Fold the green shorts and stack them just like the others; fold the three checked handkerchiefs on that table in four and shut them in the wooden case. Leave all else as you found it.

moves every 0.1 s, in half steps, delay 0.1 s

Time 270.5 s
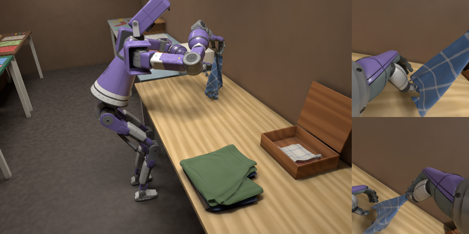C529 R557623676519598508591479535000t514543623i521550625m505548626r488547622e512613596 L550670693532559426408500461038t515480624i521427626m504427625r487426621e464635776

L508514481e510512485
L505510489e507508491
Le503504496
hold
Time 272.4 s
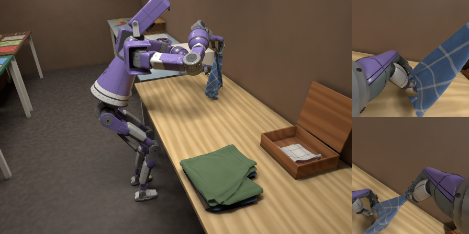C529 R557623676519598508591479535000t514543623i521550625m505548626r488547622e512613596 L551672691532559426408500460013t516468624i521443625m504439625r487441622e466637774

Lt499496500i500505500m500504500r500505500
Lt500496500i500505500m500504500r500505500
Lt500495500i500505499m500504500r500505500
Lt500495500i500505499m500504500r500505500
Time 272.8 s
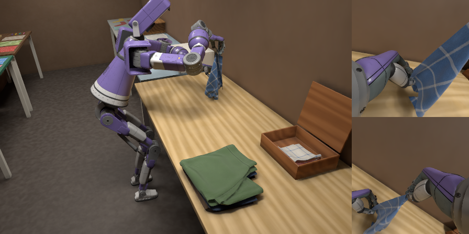C529 R557623676519598508591479535000t514543623i521550625m505548626r488547622e512613596 L551672691532559426408500460003t515464624i521448626m504444625r487448622e466637774

Lt500495500i500504499m500505500r500505500
Lt500494500m500505500
Lt500493500m500505500
Lt500492499m500505500
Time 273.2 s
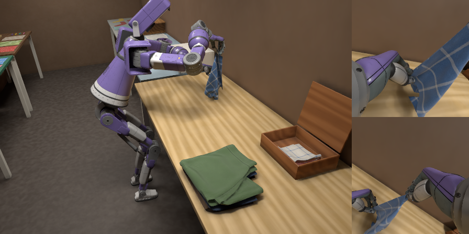C529 R557623676519598508591479535000t514543623i521550625m505548626r488547622e512613596 L551672691532559426408500460000t515461625i522449626m504450625r487453622e466637774

Lt501491497m501502499
Lt502479491i498512495m501506496
Lt504467485i497519492m501509495
Lt505464482i497521490m501510494
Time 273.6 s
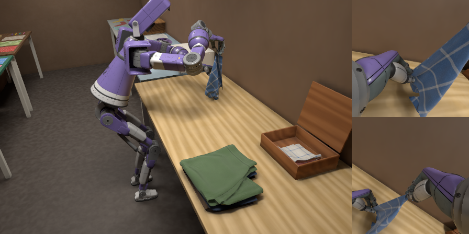C529 R557623676519598508591479535000t514543623i521550625m505548626r488547622e512613596 L551672690532559426408500460000t514459625i522449626m504451625r487453622e466637774

Lm502510495
Li497521490
hold
hold
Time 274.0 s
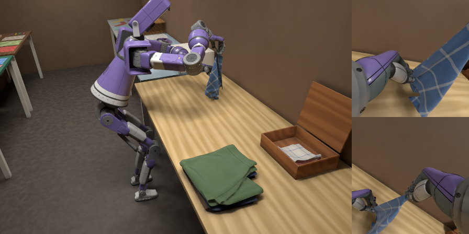C529 R557623676519598508591479535000t514543623i521550625m505548626r488547622e512613596 L551672690532559426408500460000t515459625i522449626m508451626r487453622e466637774

hold
hold
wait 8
L497496508504500499500
L493490521510500501500
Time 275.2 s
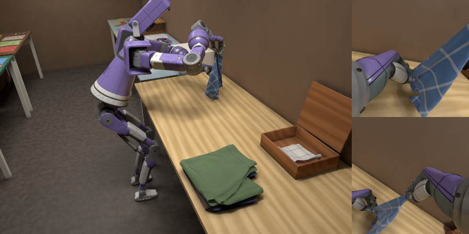C529 R557623676519598508591479535000t514543623i521550625m505548626r488547622e512613596 L551672691532560427408501461000t515459625i522450626m508451626r487453622e465636775

L490482534515500504500
L489478540521500503500
L487474542523500503500e493446523
L487470542523500505500e493442521
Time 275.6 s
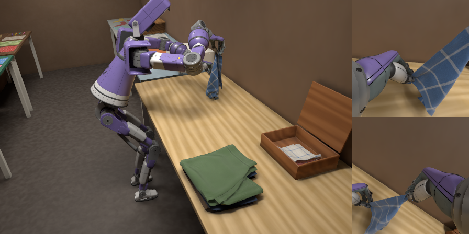C529 R557623676519598508591479535000t514543623i521550625m505548626r488547622e512613596 L549667700531570436408504461000t515459625i522450626m508451626r487453622e464627779

L487466540523500505500e492446517
L489466538523500503500e492448515
L488464536523500503500
L488462536523500505500
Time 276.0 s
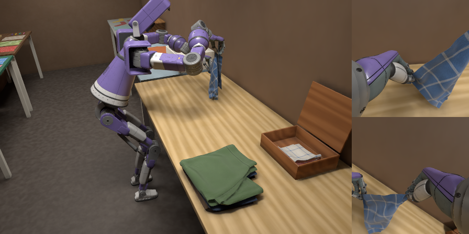C529 R557623676519598508591479535000t514543623i521550625m505548626r488547622e513613596 L546660709529581449408509461000t515459625i522450626m508451626r487453622e462616783

L490460534523500505500
L492458531523500505500
L492458529521500503500
L491456527521500503500
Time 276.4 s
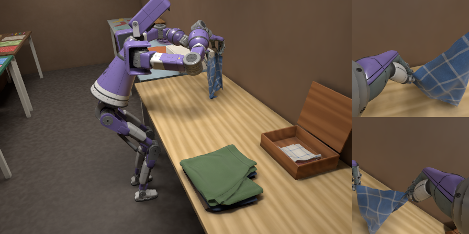C529 R557623676519598508591479535000t514543623i521550625m505548626r488547622e513613596 L544651717527589463408512463000t515459625i522450626m508451626r487453622e460606784

L493456525521500503500e496454499
L493454523523500503500
L495450521525500505500
L494450517523500505500
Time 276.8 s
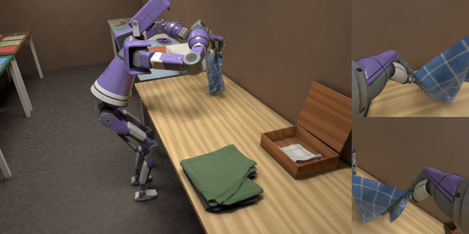C529 R557623676519598508591479535000t514543623i521550625m505548626r488547622e512613595 L542641723524595479408516465000t515459625i522450626m508451626r487453622e459597783

L496448515523500503500
L496448513523500503500
L497446510523500503500e502454482
L497448506523500505500
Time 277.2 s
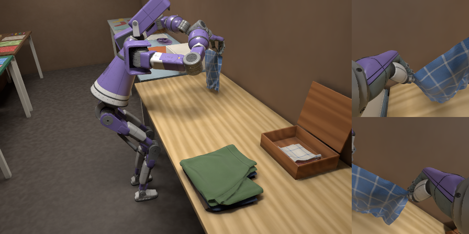C529 R557623676519598508591479535000t514543623i521550625m505548626r488547622e512613596 L541630726522597495407519468000t515459625i522450626m508451626r487453622e459588780

L498458502519500504500
L500470500514500502500
L500486502
L500494500
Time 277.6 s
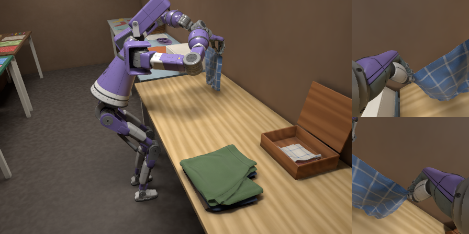C529 R557623676519598508591479535000t514543623i521550625m505548626r488547622e513613596 L541623727520598506407521471000t515459625i522450626m508451626r487453622e460583777

hold
hold
hold
hold
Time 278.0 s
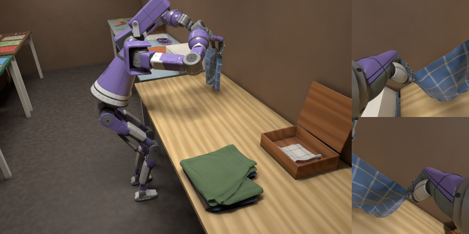C529 R557623676519598508591479535000t514543623i521550625m505548626r488547622e513613596 L541623727520598506407521471000t515459625i522450626m508451626r487453622e460583777

hold
hold
hold
hold
R513500504 L511500507
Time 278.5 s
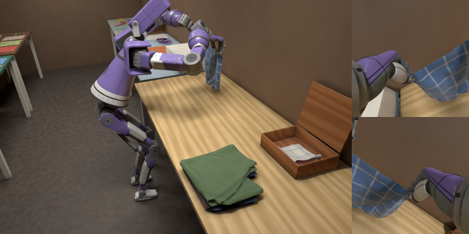C529 R557623676519598508591479535000t514543623i521550625m505548626r488547622e513613596 L541623727520598506407521471000t515459625i522450626m508451626r487453622e460583777

R526502511 L524502515
R537504520 L535504524
R545506522500502500500 L544506529e509506495
R549508524 L550508528
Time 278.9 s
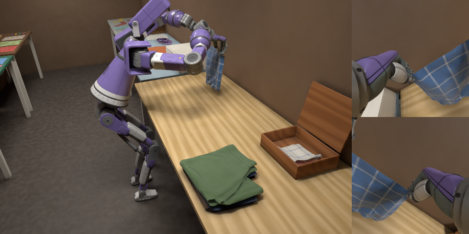C529 R563624679519598508591479535000t514543623i521550625m505548626r488547622e515614601 L547624731520598505407520470000t515459625i522450626m508451626r487453622e462584776

R551510522500502498500 L550510526
R551514520e507502523 L549514524502500498500
R549518518502500498500e507500523 L547518520
R546526516501500496500 L544528517501500496500
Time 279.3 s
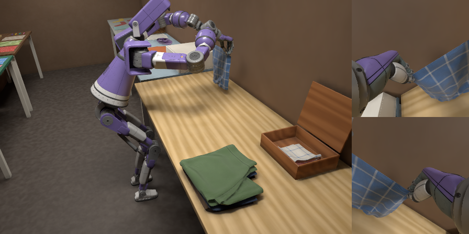C529 R574626683519598507592479534000t514543623i521550625m505548626r488547622e517614607 L558626736520598506407521471000t515459625i522450626m508451626r487453622e466587774

R538536511501500494500 L538534513501500494500
R510538503503500494500 L512538502501500494500
R483536494 L483538494501500496500
R464532488 L462532489e484506518
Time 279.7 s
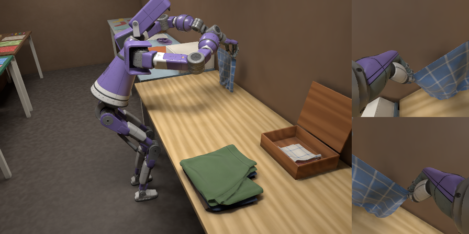C529 R579634685523597509591476534000t514543623i521550625m505548626r488547622e516619606 L563634738523597507407524471000t515459625i522450626m508451626r487453622e468592774

R454530486 L454530486e482504518
R452528484 L452526484500500502500e484504516
R454526484498500502500 L452528486e486504514
R452526484499500504500 L454526484499500504500
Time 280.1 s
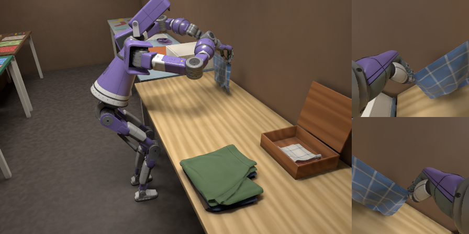C529 R570640682523597509591475533000t514543623i521550625m505548626r488547622e513622599 L553640735523597507407524471000t515459625i522450626m508451626r487453622e464593778

R454528486499500506500 L454528486499500506500
R454530486497500506500 L454530486499500506500
R456530485497500506500 L456532485497500506500
R456532487497500506500e489504479 L458530485497500506500
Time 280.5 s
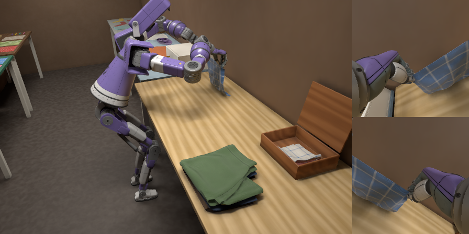C529 R559647679520598507592479534000t514543623i521550625m505548626r488547622e511625594 L542647732520598506407521471000t515459625i522450626m508451626r487453622e462596781

R456532485497500506500 L456530485499500506500
R456532485497500506500 L456532485499500506500e495502505
R456532485497500508500 L456534485499500508500
R458532487 L458530487499500508500
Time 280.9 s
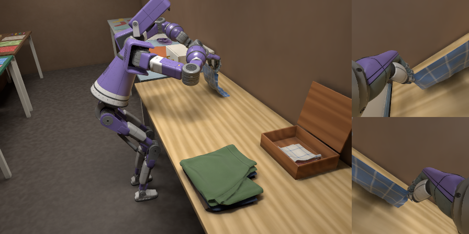C529 R549654675515599505593484534000t514543623i521550625m505548626r488547622e508627590 L533654728516599504406516470000t515459625i522449626m508451626r487453622e461597782

R458532487497500506500 L456532487497500506500
R456532487497500508500 L456532485497500506500
R456532485497500508500 L458532485499500508500
R456532485497500508500 L456532485499500508500
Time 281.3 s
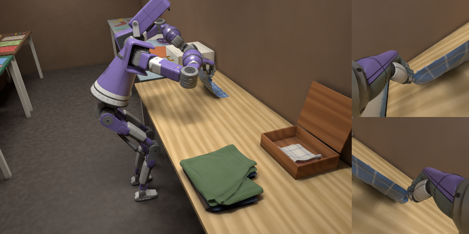C529 R539661673510599504593489534000t514543623i521550625m505548626r488547622e505629587 L523661725510599503405511470000t515458625i522449626m508451626r487453622e460600783

R458530487497498506500 L458530485497500506500e500508500
R466524490499500504500 L466526490499500506500
R475518491499500504500 L475518493499500504500
R487510496499500504500 L487508496
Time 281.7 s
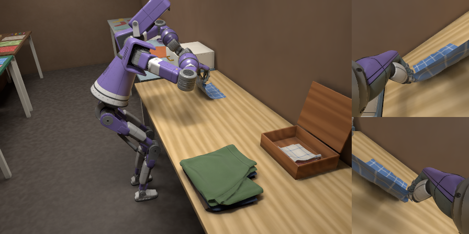C529 R531667670506600503594493534000t514543623i521550625m505548626r488547622e503631585 L514667723506600502405506470000t515458625i522449626m508451626r487453622e460602783

hold
hold
hold
hold
hold
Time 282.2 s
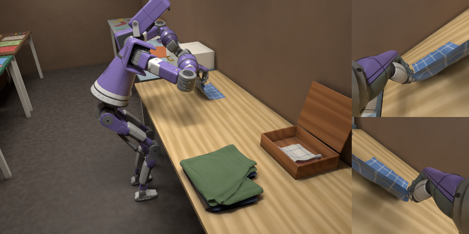C529 R529668669505600502594495534000t514543623i521550625m505548626r488547622e503631585 L513668722506600501405506470000t515458625i522449626m508451626r487453622e460603783

R508498503498500502500 L510500503501500504500
R517498508499500506500 L521498507499500506500
R528498513497502508500 L532498514497500508500
R534498514495502511500e519490526 L541498519496500513500
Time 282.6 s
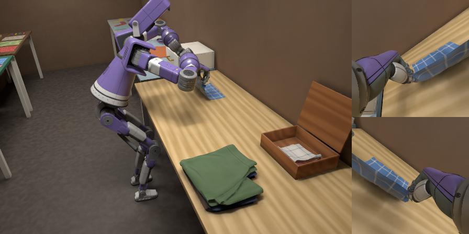C529 R533667671501600500594499534000t514543623i521550625m505548626r488547622e505631587 L517667724501600500405501470000t515458625i522449626m508451626r487453622e461602783

R540504517496502515500 L545504518494500515500
R542512515494502517500 L544510515494500517500
R540518513494500515500 L540518513496500517500e517500488
R538524511494500515500 L538524511496500515500e517504488
